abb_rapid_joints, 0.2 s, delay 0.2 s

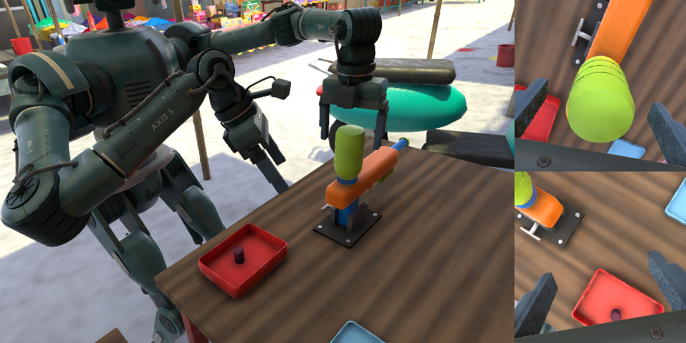R joints 72 35 -57 111 65 -94 -145, 501 -99 1010, 42 23 -88, 50 -87 1, 90. L joints 104 10 -98 55 -75 93 -49, 578 67 1018, 0 0 -100, 100 -5 0, 100. Torso joints 357. Base. Camera 752 -552 1313, -48 72 -50, 86 51 -7
T_ROB_R: MoveAbsJ [72.3,35.2,-56.7,111.1,65.4,-93.7,-144.8], vmax, fine, tool0;
T_ROB_R: g_MoveTo 90.3;
T_ROB_L: MoveAbsJ [103.9,9.8,-98.0,54.6,-75.5,93.3,-48.6], vmax, fine, tool0;
T_ROB_L: g_MoveTo 99.6;
Set_torso [357.1];
Set_base [0.0,0.0,0.0];

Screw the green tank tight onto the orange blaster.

T_ROB_R: g_MoveTo 109.8;
T_ROB_L: MoveAbsJ [109.9,15.3,-95.6,62.3,-72.8,98.3,-42.2], vmax, fine, tool0;
T_ROB_L: g_MoveTo 110.0;
Set_base [-0.1,0.2,0.0];
